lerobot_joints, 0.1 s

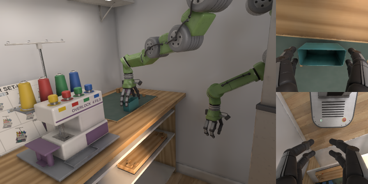R joints -28 -59 68 52 20 -72 -42, 230 -118 687, 0 0 -100, 0 100 0, 40, tips 18 -28 146, 18 28 147, -18 28 147, -18 -28 147. L joints -4 38 29 14 29 -97 -33, 646 162 861, -1 0 -100, -40 92 0, 126, tips 18 78 144, 18 -78 145, -18 -78 144, -18 78 145. Torso joints 778. Base. Camera -285 777 1236, 78 -57 -27, -60 -79 -7
{"right_j1.pos": -28.3, "right_j2.pos": -58.9, "right_j3.pos": 67.8, "right_j4.pos": 52.3, "right_j5.pos": 19.8, "right_j6.pos": -72.0, "right_j7.pos": -41.8, "right_grip.pos": 32, "right_thumb_x.pos": 18.4, "right_thumb_y.pos": -28.2, "right_thumb_z.pos": 146.2, "right_index_x.pos": 18.4, "right_index_y.pos": 27.6, "right_index_z.pos": 146.6, "right_middle_x.pos": -18.4, "right_middle_y.pos": 27.6, "right_middle_z.pos": 146.6, "right_ring_x.pos": -18.4, "right_ring_y.pos": -27.6, "right_ring_z.pos": 146.6, "left_j1.pos": -3.7, "left_j2.pos": 37.6, "left_j3.pos": 29.4, "left_j4.pos": 13.8, "left_j5.pos": 29.5, "left_j6.pos": -97.2, "left_j7.pos": -33.4, "left_grip.pos": 100, "left_thumb_x.pos": 18.4, "left_thumb_y.pos": 77.8, "left_thumb_z.pos": 144.4, "left_index_x.pos": 18.4, "left_index_y.pos": -77.5, "left_index_z.pos": 144.5, "left_middle_x.pos": -18.4, "left_middle_y.pos": -78.3, "left_middle_z.pos": 144.5, "left_ring_x.pos": -18.4, "left_ring_y.pos": 78.1, "left_ring_z.pos": 144.5, "t1.pos": 778.0, "forward.pos": 0.0, "left.pos": 0.0, "turn_left.pos": 0.0}

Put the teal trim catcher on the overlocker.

{"right_j1.pos": -28.3, "right_j2.pos": -58.9, "right_j3.pos": 67.8, "right_j4.pos": 52.3, "right_j5.pos": 19.9, "right_j6.pos": -72.0, "right_j7.pos": -41.8, "right_grip.pos": 32, "right_thumb_x.pos": 18.4, "right_thumb_y.pos": -28.2, "right_thumb_z.pos": 146.3, "right_index_x.pos": 18.4, "right_index_y.pos": 27.9, "right_index_z.pos": 146.6, "right_middle_x.pos": -18.4, "right_middle_y.pos": 27.9, "right_middle_z.pos": 146.6, "right_ring_x.pos": -18.4, "right_ring_y.pos": -27.9, "right_ring_z.pos": 146.6, "left_j1.pos": -3.5, "left_j2.pos": 37.7, "left_j3.pos": 28.5, "left_j4.pos": 14.0, "left_j5.pos": 29.4, "left_j6.pos": -96.1, "left_j7.pos": -34.1, "left_grip.pos": 100, "left_thumb_x.pos": 18.4, "left_thumb_y.pos": 77.6, "left_thumb_z.pos": 143.9, "left_index_x.pos": 18.4, "left_index_y.pos": -77.6, "left_index_z.pos": 144.5, "left_middle_x.pos": -18.4, "left_middle_y.pos": -77.6, "left_middle_z.pos": 144.4, "left_ring_x.pos": -18.4, "left_ring_y.pos": 77.6, "left_ring_z.pos": 144.4, "t1.pos": 778.0, "forward.pos": 0.0, "left.pos": 0.0, "turn_left.pos": 0.0}
